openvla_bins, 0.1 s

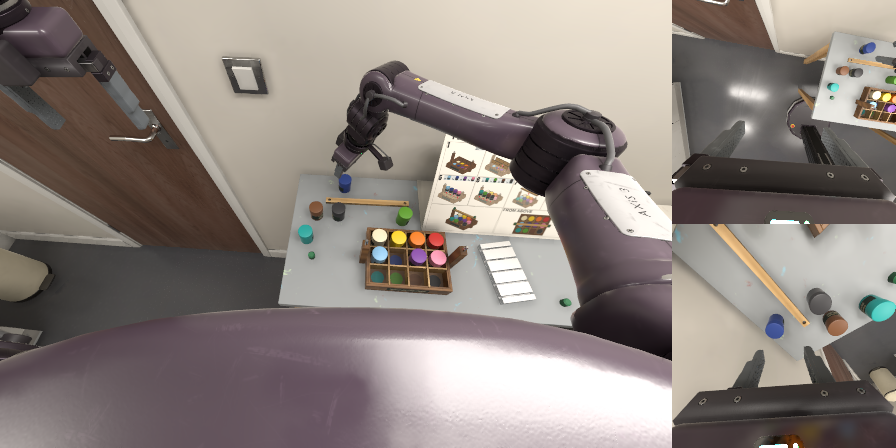R 28 -160 733, -17 26 95, -65 70 -31, 56. L -333 -147 366, 0 47 88, 100 0 0, 110. Base. Head 0 62. Camera 728, 0 -47 -89

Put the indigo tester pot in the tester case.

128 125 131 127 134 143 130 128 128 128 128 128 128 255 128 128 128 128 128
